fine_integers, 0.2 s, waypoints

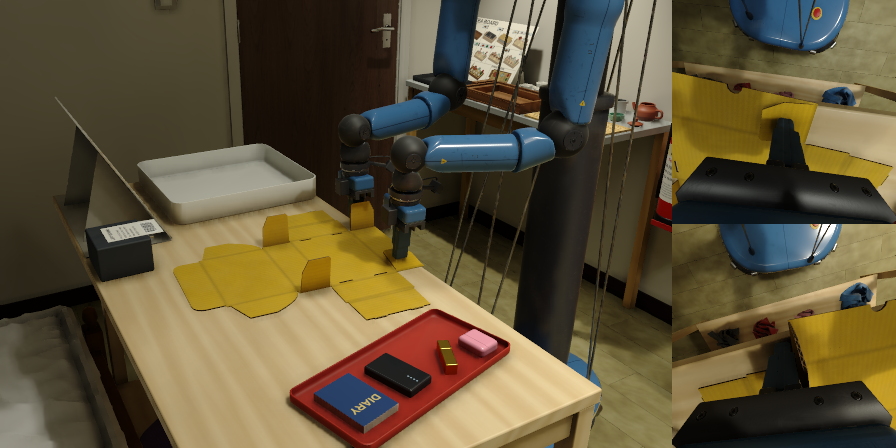R 410 -100 13, 0 9 -100, -2 100 9, 0. L 407 103 26, 0 -9 -100, -2 100 -9, 0. Base. Camera 1072 1240 663, -38 -83 -40, -91 41 0
41031,-10005,1283,-275,31362,1392,0,40659,10315,2607,301,-31368,1338,0,0,0,0

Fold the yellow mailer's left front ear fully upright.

41073,-9954,1293,-276,31358,1381,49,40673,12312,5079,299,-31378,1297,36,1,9,2
